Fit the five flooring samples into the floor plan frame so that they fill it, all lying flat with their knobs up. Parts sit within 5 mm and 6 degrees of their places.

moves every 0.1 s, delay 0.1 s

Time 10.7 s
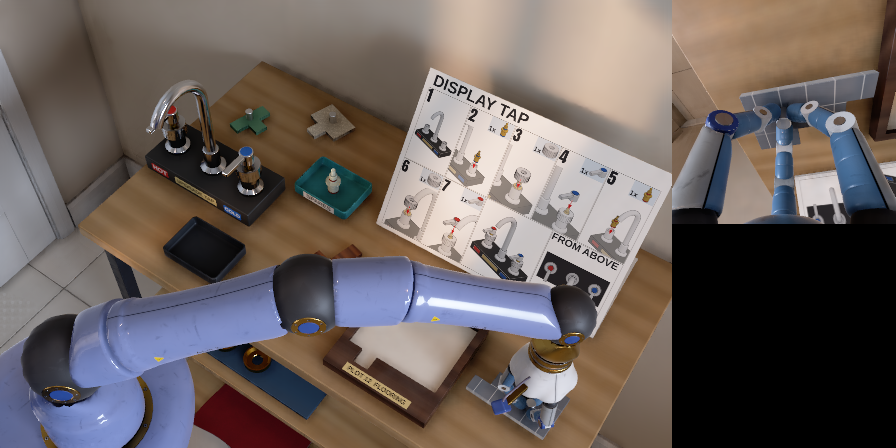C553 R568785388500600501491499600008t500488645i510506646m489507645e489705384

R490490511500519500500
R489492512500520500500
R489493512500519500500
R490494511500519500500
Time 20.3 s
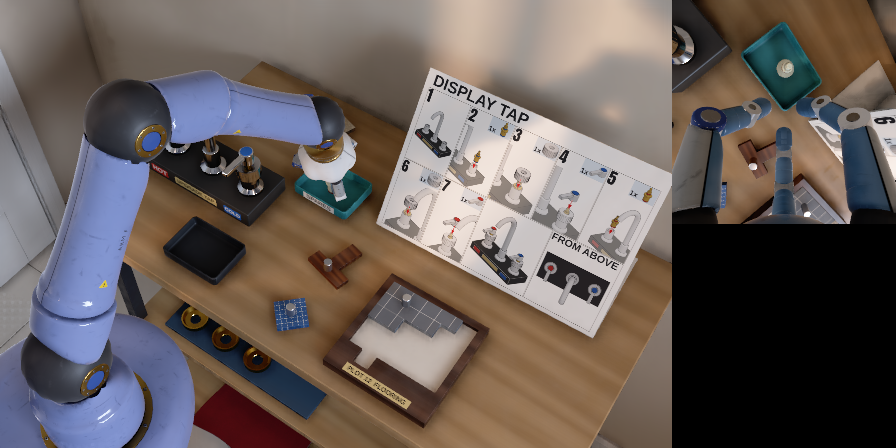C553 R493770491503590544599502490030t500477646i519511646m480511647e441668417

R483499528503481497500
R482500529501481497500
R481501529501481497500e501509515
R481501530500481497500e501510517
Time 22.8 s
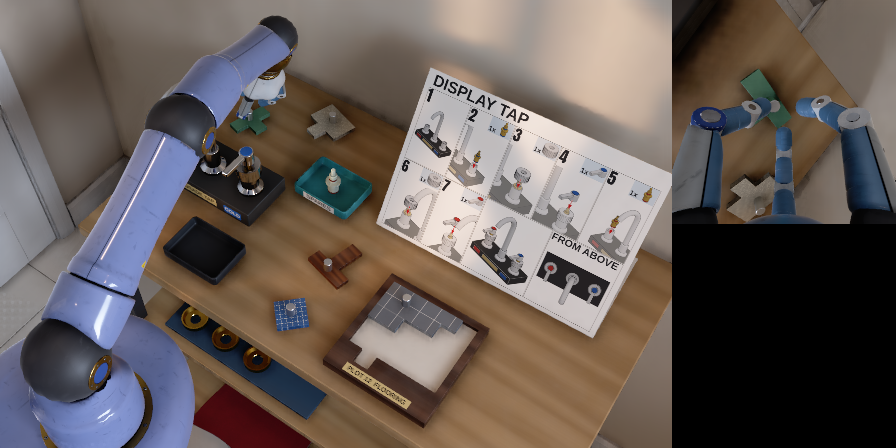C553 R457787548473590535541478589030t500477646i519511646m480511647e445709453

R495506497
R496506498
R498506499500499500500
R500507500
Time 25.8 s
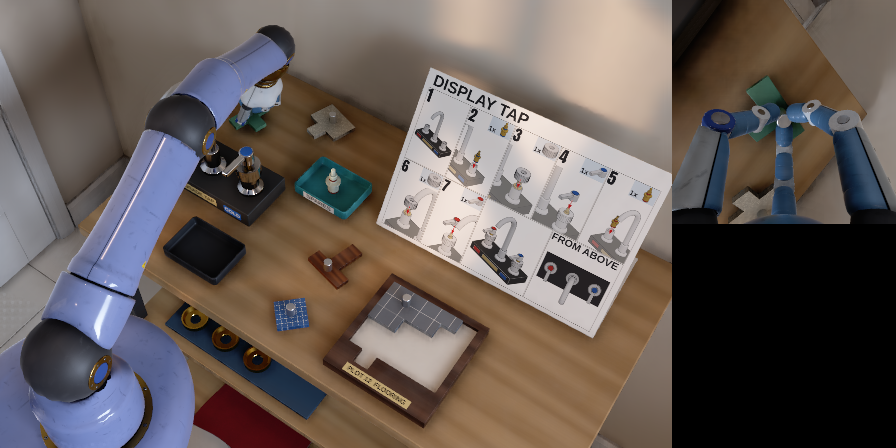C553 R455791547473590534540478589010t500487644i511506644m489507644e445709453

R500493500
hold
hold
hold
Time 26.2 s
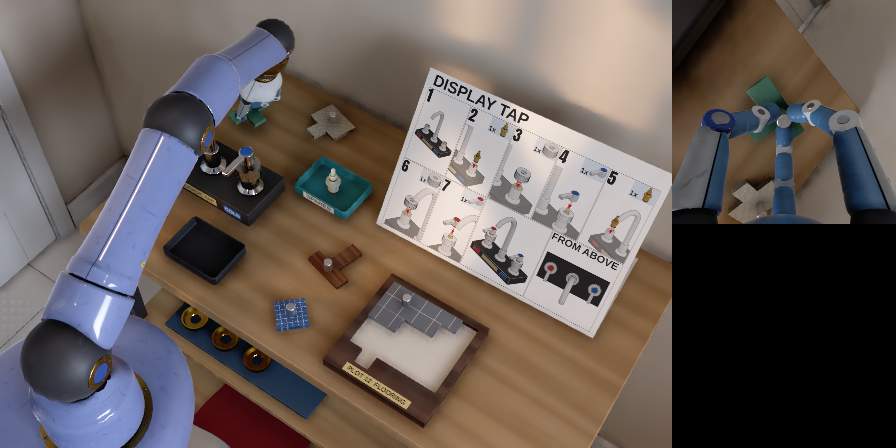C553 R456789548473590534540478589010t500487644i511506644m489507644e445708453

R503493496500504500500
R506485491500507500500
R512481482500511500500i478489484
R518483474499514500500
R522486467499517500500
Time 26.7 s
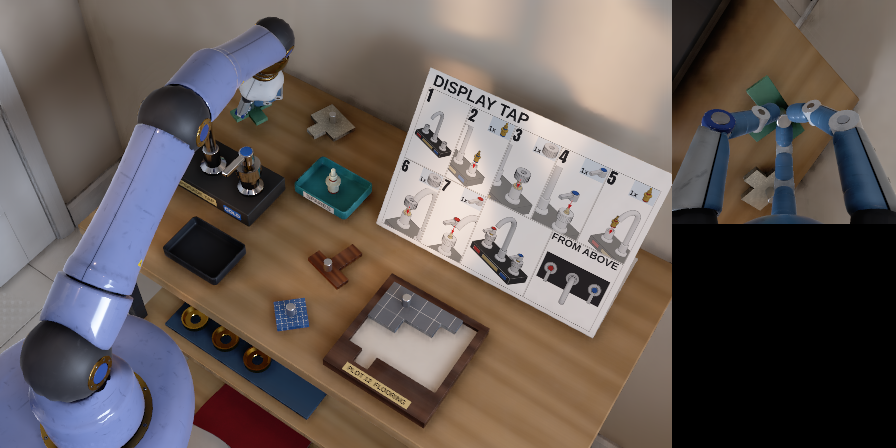C553 R459783542478590537551478583009t500487644i510506644m489507644e444696446

R523489465499519500500
R524491465499520500500
R523493466498519500500
R522494467498519500500
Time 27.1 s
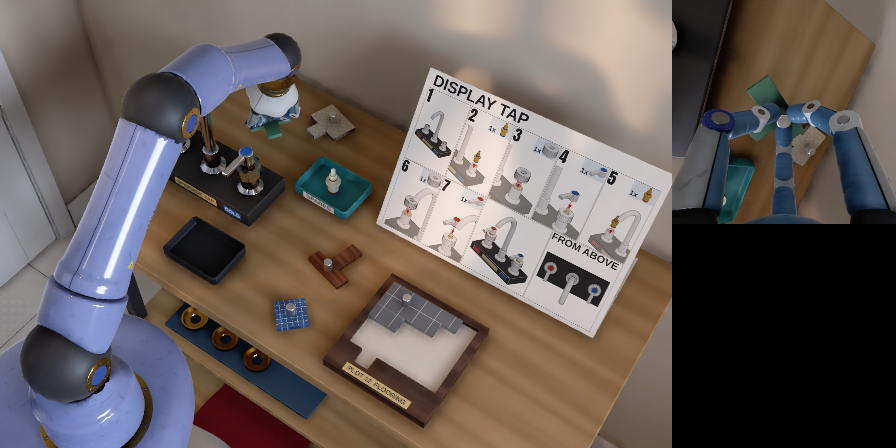C553 R469779528488590542572479566009t500487644i510506643m489507644e443683436

R522495468499519500500
R521496469499519500500
R520497470498519500500
R520497471498520500500
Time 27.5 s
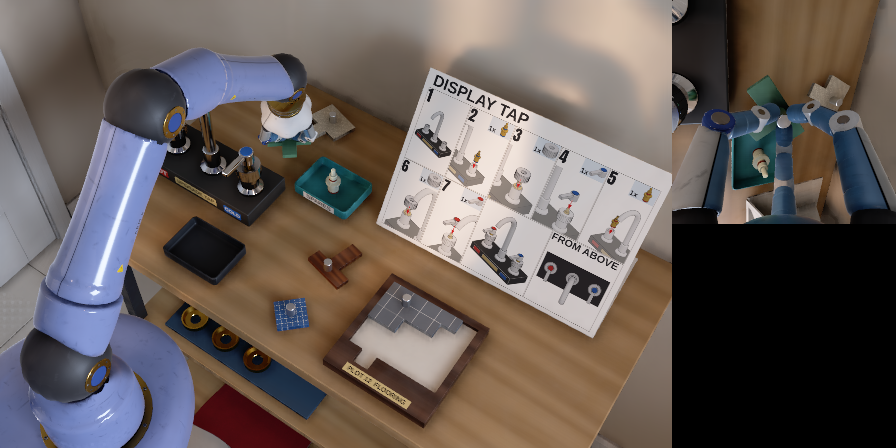C553 R479777514500591542588480544009t500487644i510506643m489507644e440675430

R520497471499520500500
R520498471499519500500
R519499472498519500500
R519498472498520500500
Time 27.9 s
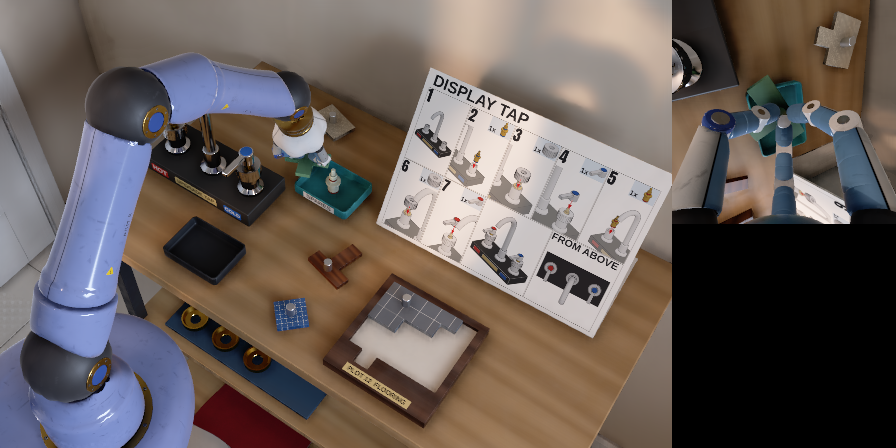C553 R488776502511591539597481517009t500487644i510506643m489507644e437671426

R519498472499520500500
R519499473499519500500
R519500473499519501500
R519500473499520501500
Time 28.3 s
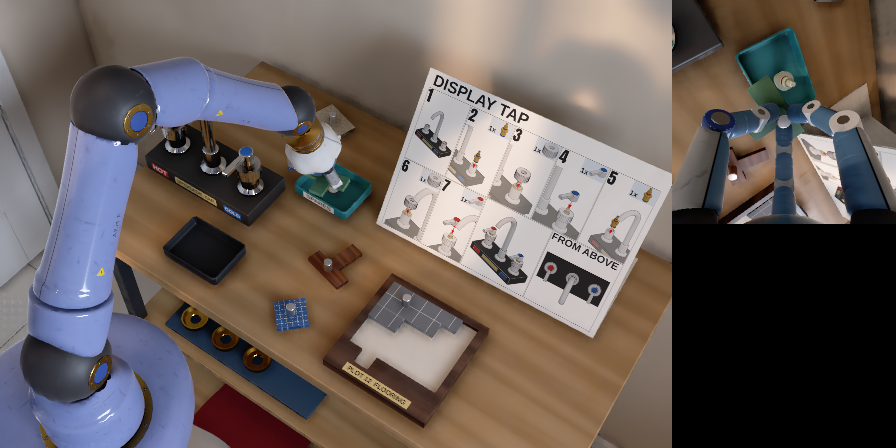C553 R497776489522592532597482486009t500487644i510506643m489507644e434669424

R519499473499520500500
R518499473498519500500
R519500473499519500500i479488485m521486484
R520500473499520500500
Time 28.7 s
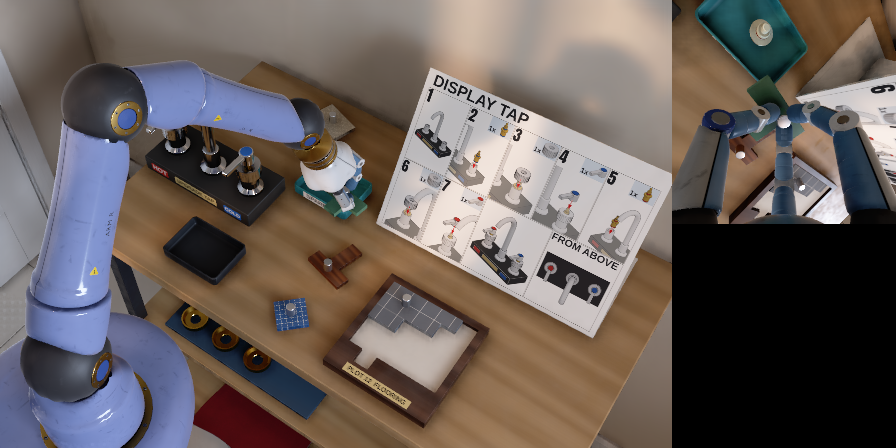C553 R504775478528593525591482462009t500487644i510506643m489506644e432669425

R519500473499520501500e495505509
R519500473499519501500
R520501473499519500500
R520501472499520500500
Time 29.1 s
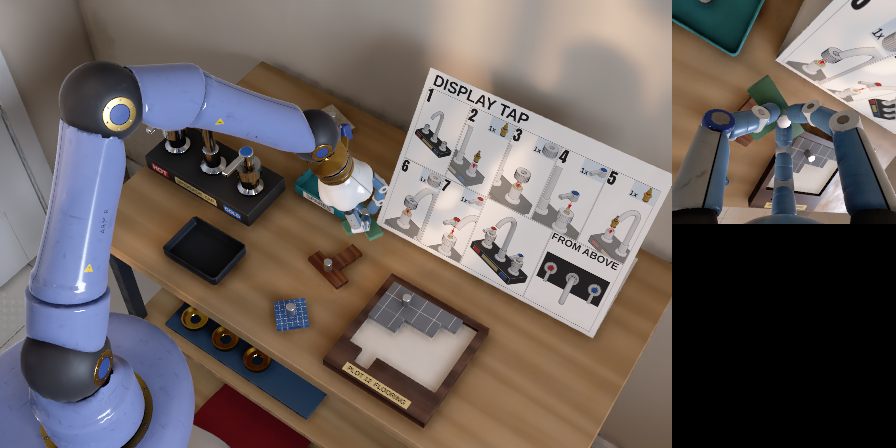C553 R513775466533593515577483438009t500487644i510506643m489506644e431671428

R519501472499520501500
R520501472499519501500
R521502471500519501500
R522502471500520500500
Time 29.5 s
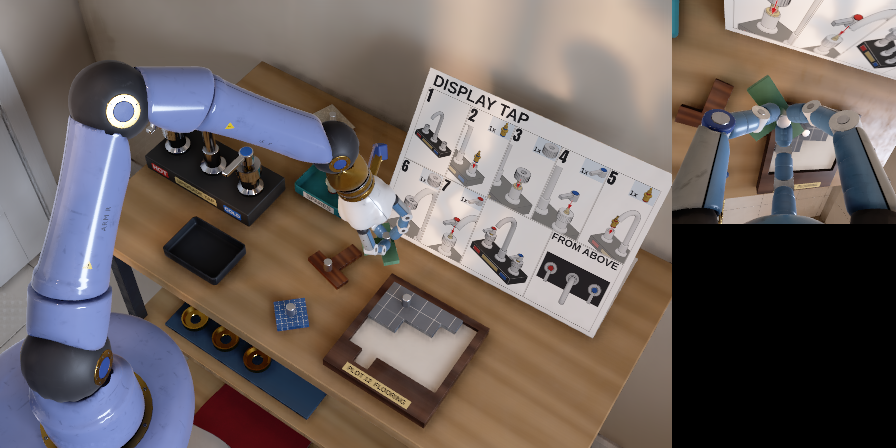C553 R521776454534594505556483419009t500487644i510506643m489506644e434674431

R522502470500520500500
R522503470499519500500
R523503468499519501500
R523504468500519501500
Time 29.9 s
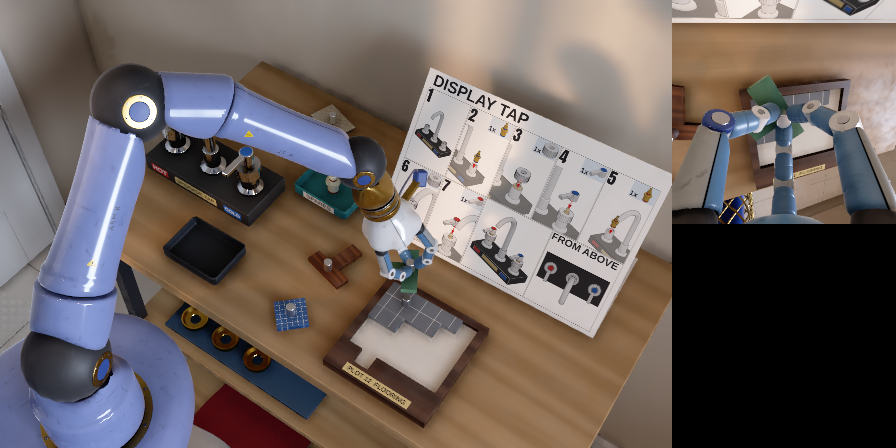C553 R531778441533594494531483406009t500487644i510506643m489506644e440680435

R524505467500519500500
R525507465500519500500
R526510465500519500500
R522514471500517500500
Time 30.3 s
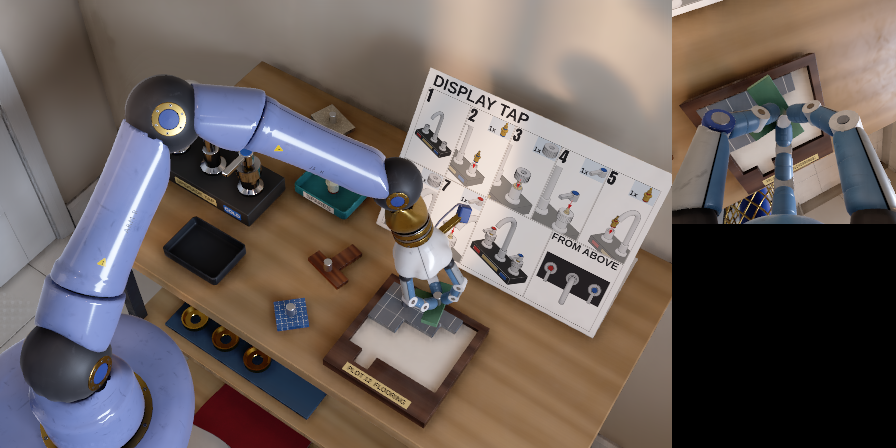C553 R542781424529595485500484401009t500487644i510506643m489506644e450687436

R516517478500514500500
R508517488500508500500
R502514496500504500500
R500508500
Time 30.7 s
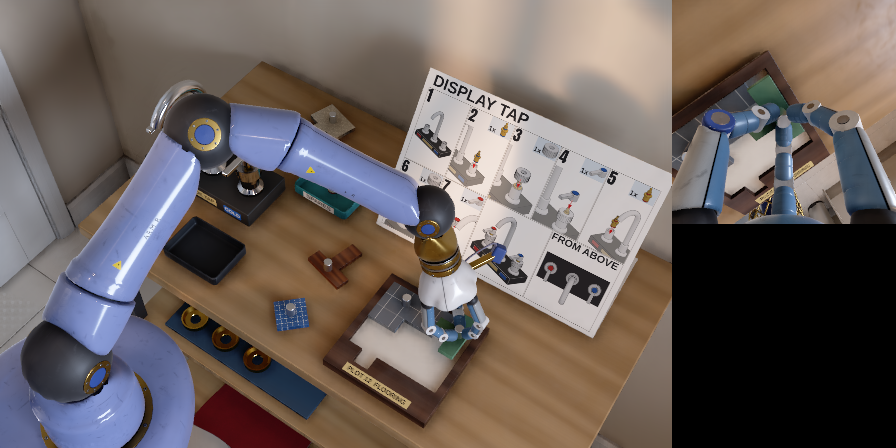C553 R546788418525595481486484402009t500487644i510506643m489506644e457693436

R500502501500500499500
hold
hold
R501500500501498500500
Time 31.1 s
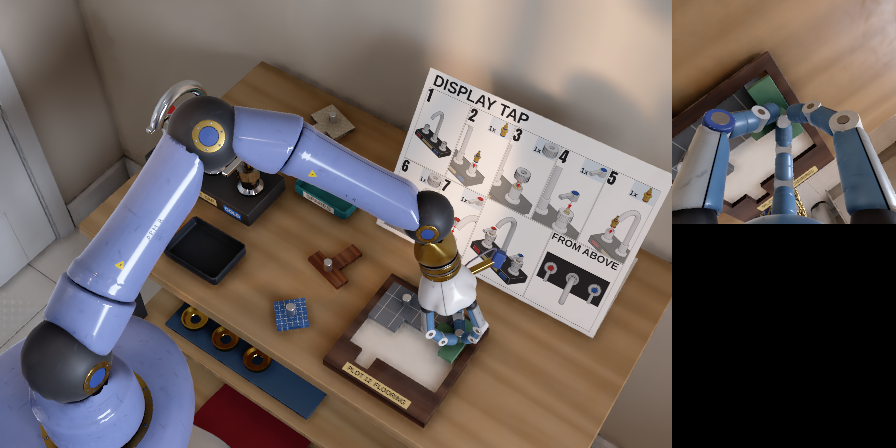C553 R546789418526595481486484402009t500487644i510506643m489506644e457694437

R502501500502496501500
hold
R501502500
R500503500
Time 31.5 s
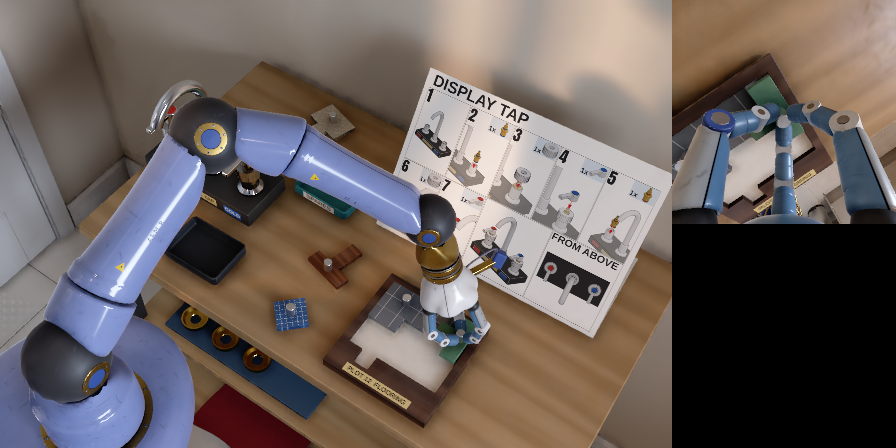C553 R547789418526595483489486402009t500487644i510506643m489506644e458693435

R500504500
R500504500
R500504500
R502503500
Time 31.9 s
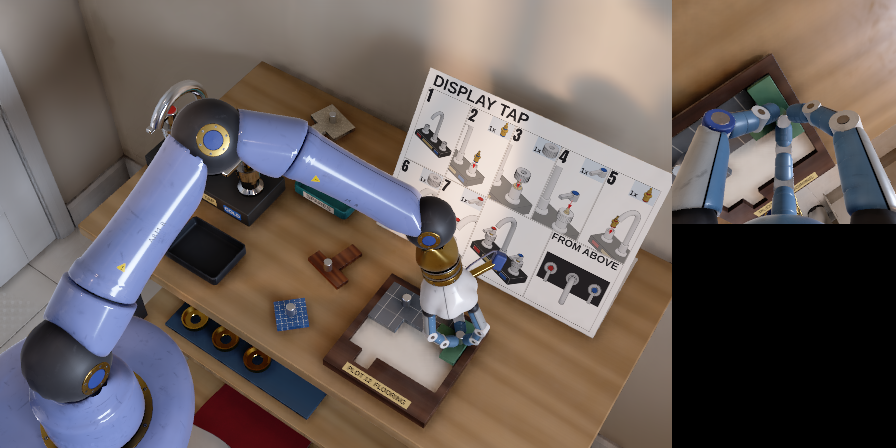C553 R547791418526595483489486402009t500487644i510506643m489506644e459694435

R504501501
R503501501
hold
R501502501
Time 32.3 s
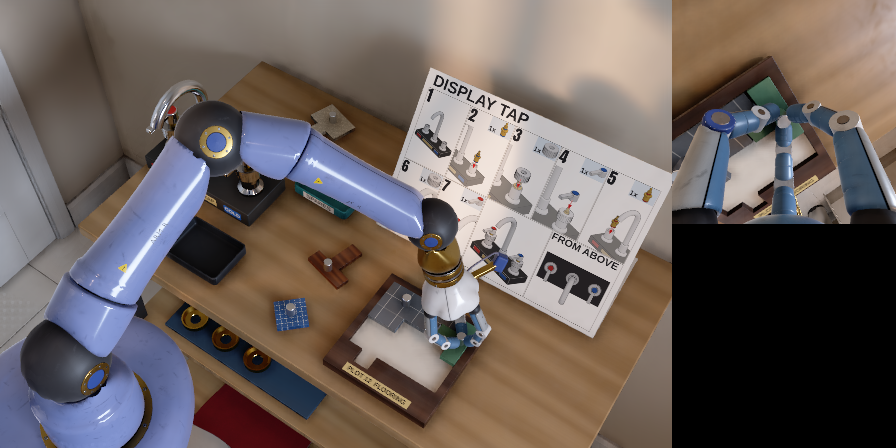C553 R548792418526595483489486402009t500487644i510506643m489506644e459695435

Rt500514492i484491490m517489488
Rt500505498i494497497m506496497
R501501501t500499500i501500500m499500500
Rt500499500i501500500m499500500
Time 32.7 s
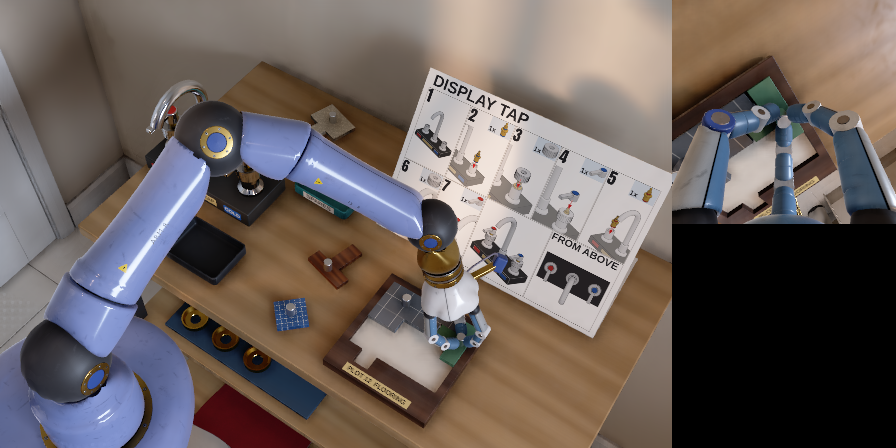C553 R548792418526595483489486402011t500486645i511507644m488507644e459695435

Rt500498500i501500500m499500500
R500500500t500498500i501500500
hold
Rm500500499
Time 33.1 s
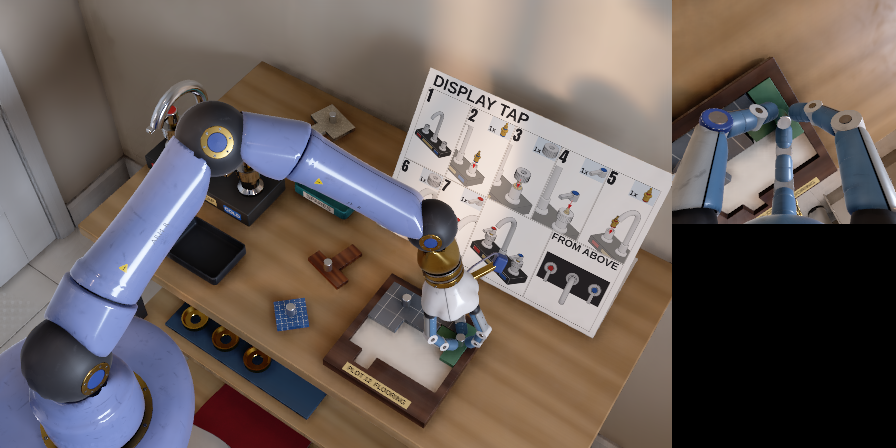C553 R548792418526595483489486402016t500484645i512507644m486508645e459695435

Rt500499500i502501500m499500499
R500498500t500494501i506504501m494503500
Rt500493501i508504501m492505501
R500498500t500493501i507504502m493504502
Rt500496501i505503502m496503502
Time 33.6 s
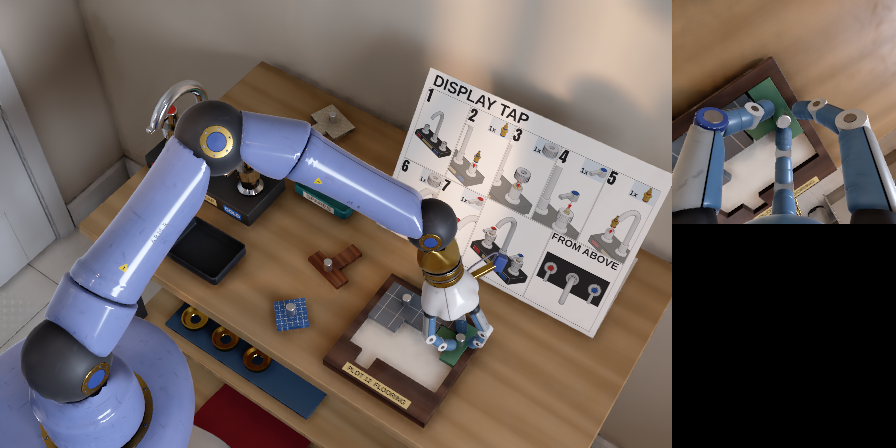C553 R548792418526595483489486402028t500478646i518510645m480511645e459694435

hold
Rt500499501
R500499500
R500492500501499500500i501500500
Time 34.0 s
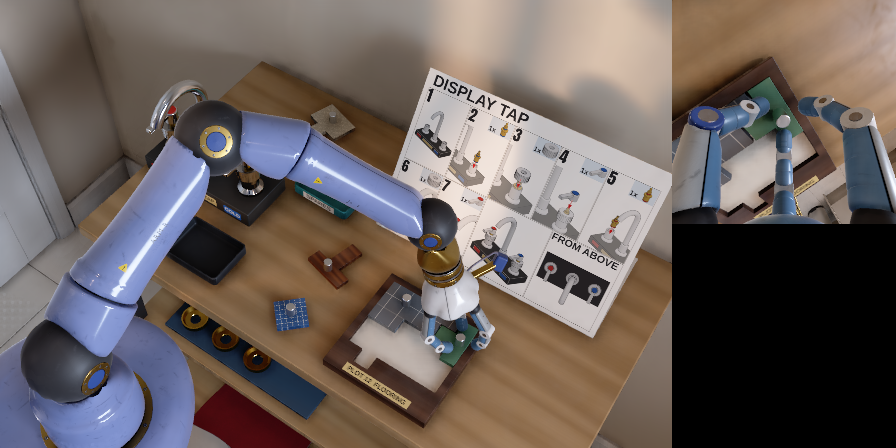C553 R548792418526595483489486402035t500475647i521512647m477513646e459694435

R499485500501497501500t500502500i499499500m502499500
R494482500500492502500t500503499i497498499m503498499
R489483502500487503500t500507497i491495496m508495497
R484486503501484503500t500501500i499500500m501500500
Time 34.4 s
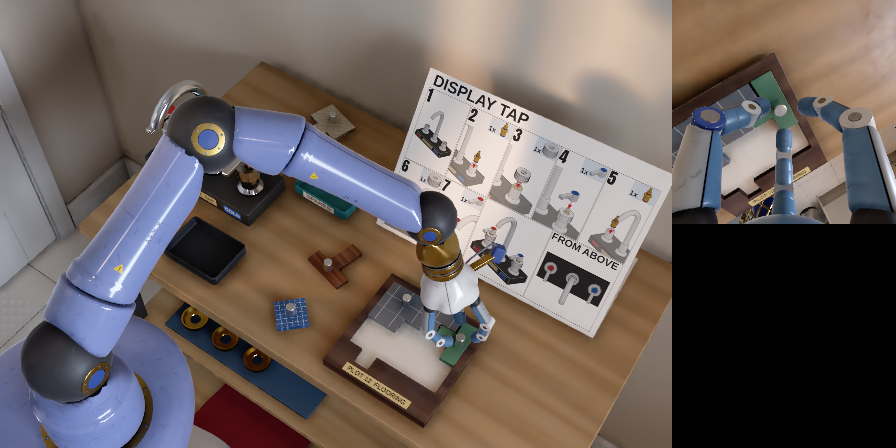C553 R545785419526596487501486401028t500478646i519511646m480511646e456688432

R480490503501482503500t500504499i496498499m504498499
R478493504501481503500t500497502i504502502m498501502
R479494505501481503500t500498501m498501501
R480495504501481503500
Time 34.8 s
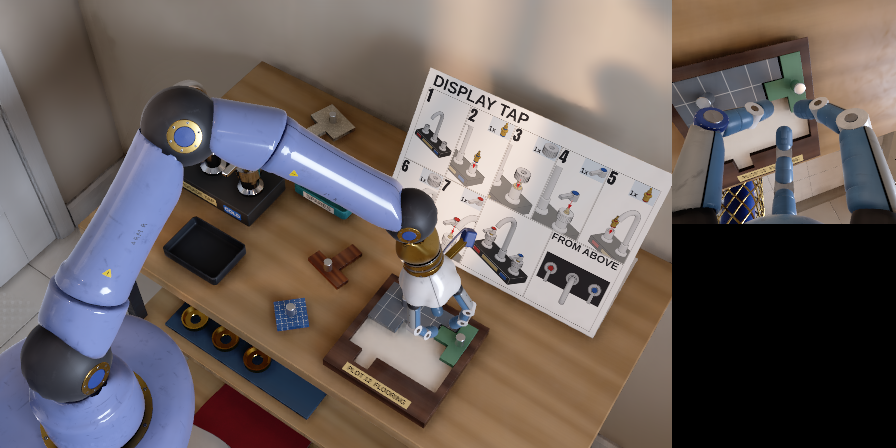C553 R536781421524597496532488406028t500478647i519511646m481511646e451678425

R480497504501482503500
R480497504501482503500
R480497503501481502500
R481498503501481502500
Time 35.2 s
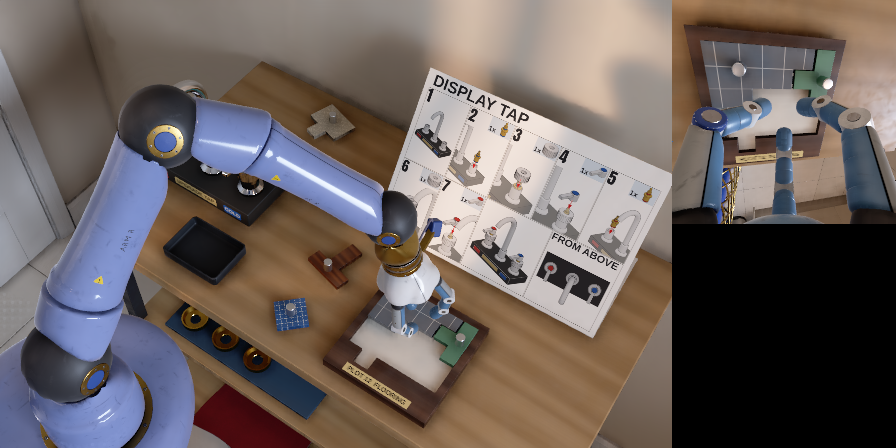C553 R528780423522597503553491416030t500477647i520511646m480512646e447672418

R481499504502481502500
R482499504502481501500
R482498503502481501500
R482499503502481501500
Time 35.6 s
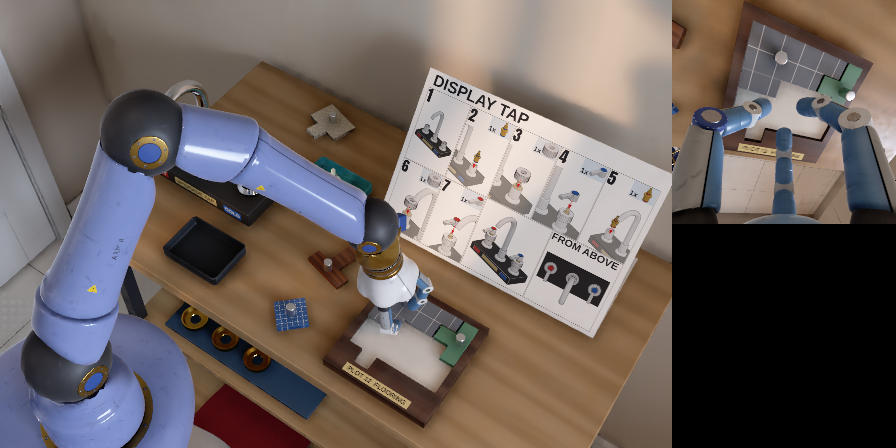C553 R520779425519598511575493434030t500477647i520511646m480512646e445667411

R482499504502481501500
R482499504502482500500
R482500503502482500500
R482500503502481500500
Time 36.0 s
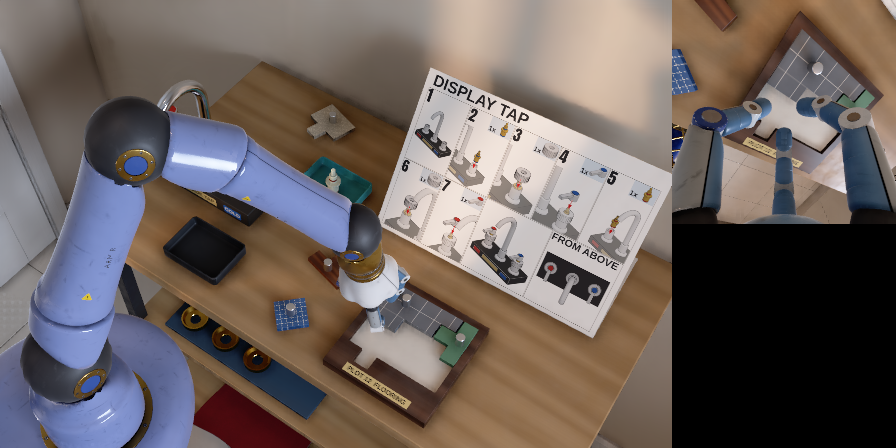C553 R511779427514597519591494460030t500477647i520511646m480512646e442664405

R482500503502481500500
R482500504503481499500
R482500504503481499500
R482501503503482499500
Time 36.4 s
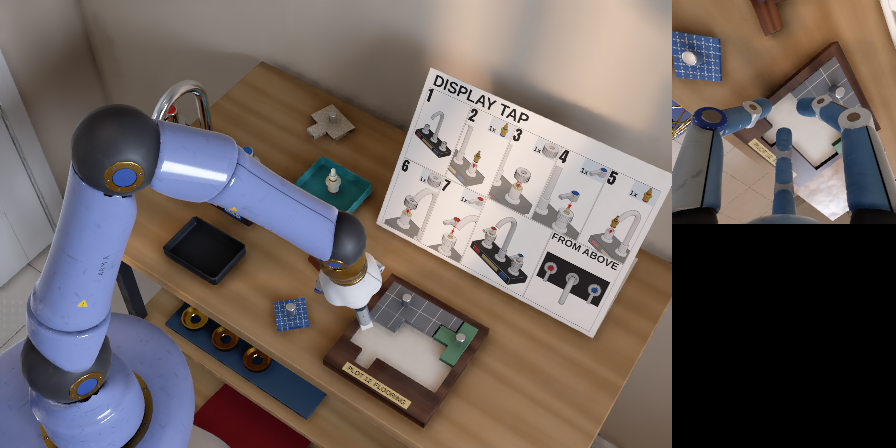C553 R505779428510596526598494484030t500477647i520511646m480512646e441662400

R482501504503482499500
R481501504503481498500
R481501504503481498500
R481501504504482498500
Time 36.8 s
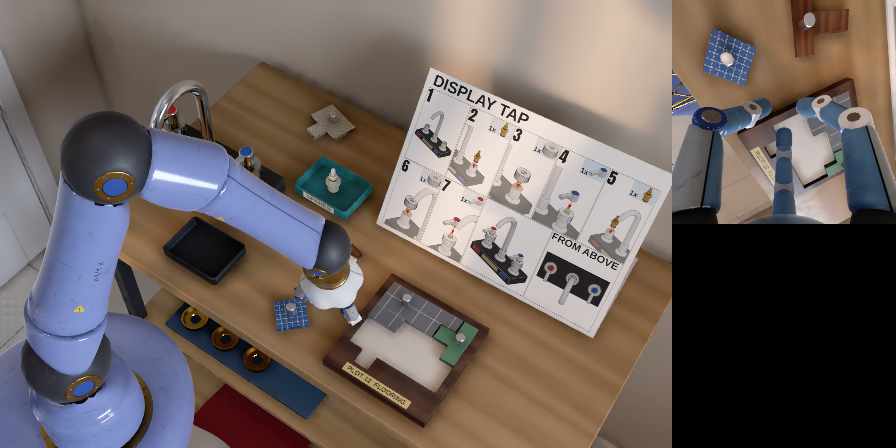C553 R497779430506595532599491511030t500477647i520511646m480512646e439660396

R480502504504482498500
R479503504504481498500
R479504504504481498500
R478505504505482497500
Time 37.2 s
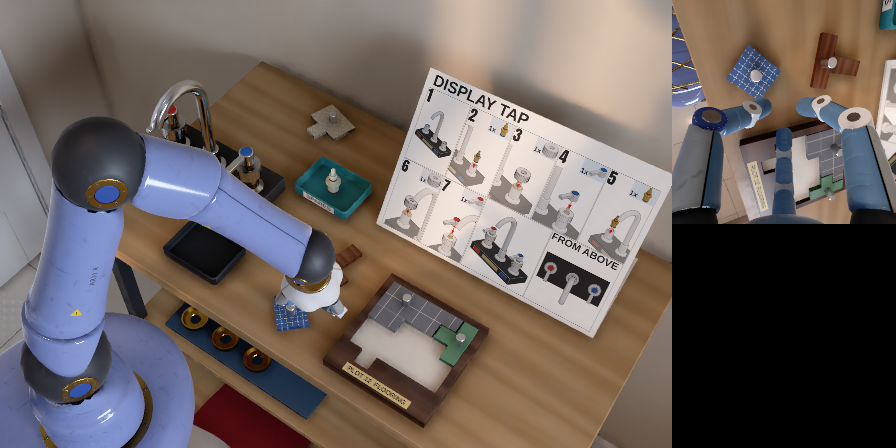C553 R488781432499592538592486536030t500477647i520511646m480512646e438659394

R478507504505483497500
R481509504504484497500
R487511503503487498500
R493511502502492499500
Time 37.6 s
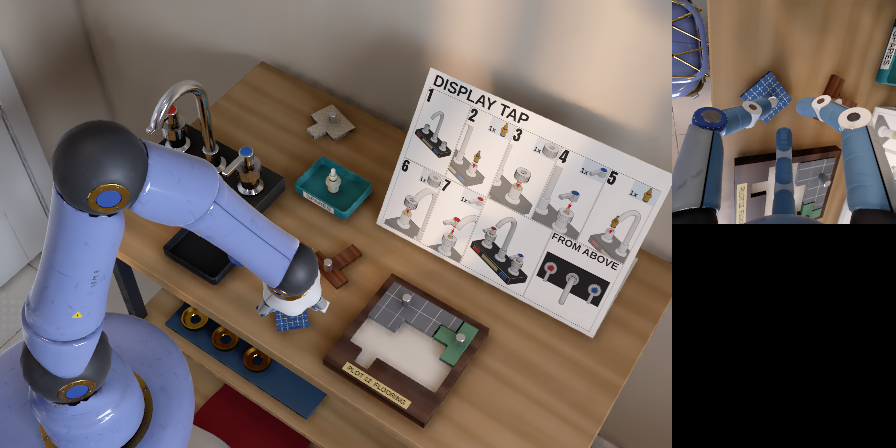C553 R480784434494590543581479555030t500477647i520511646m480512646e439660393

R498510501501496500500
R500506500501498500500
hold
hold
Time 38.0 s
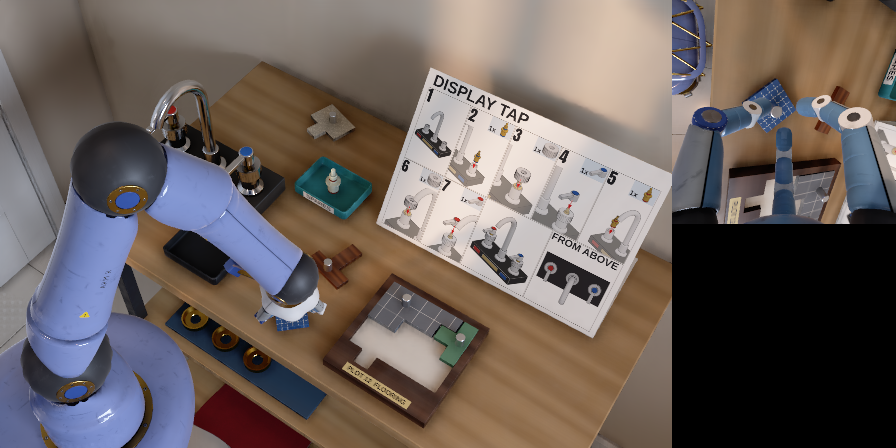C553 R479787434493590544578478558030t500477647i520511646m480512646e443661393

hold
R501504500499501500500
R502508500
R501511501499501500500
R500512500t500503500i498499500m502499500
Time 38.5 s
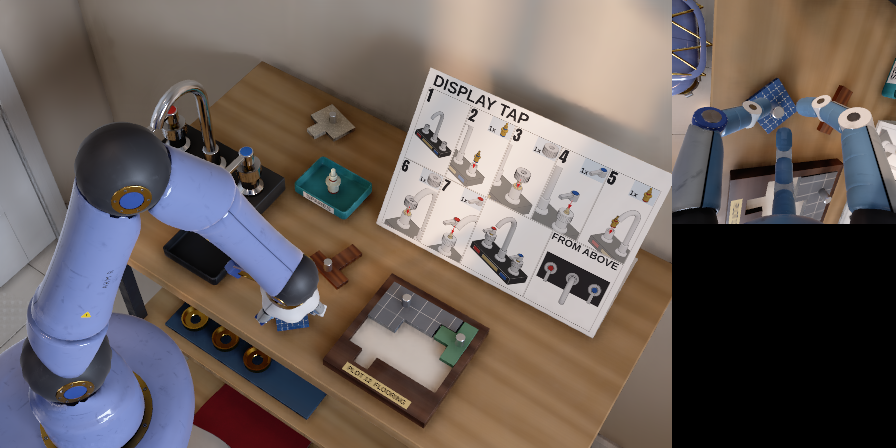C553 R480790435493590543579479557030t500477647i520511646m480512646e445662394

R500512499t500505500i496498500m504498500
R500510500
R500507500t500501500i499499500m502499500
R500504500t500505498i494497498m506496498
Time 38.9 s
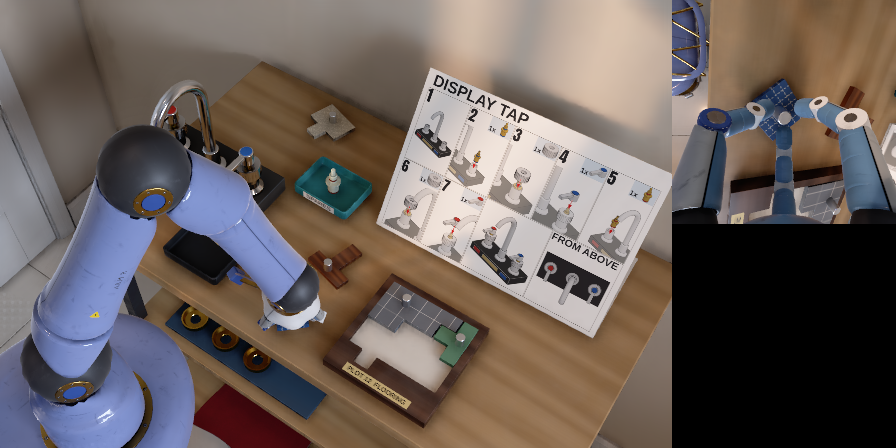C553 R479794435493590543579479557022t500482647i517510646m483510646e449664395

Rt500509496i488493494m511493494
Rt500510496i487493494m512493494
Rt500507497i491495495
Rt500505498i492496496m507496497
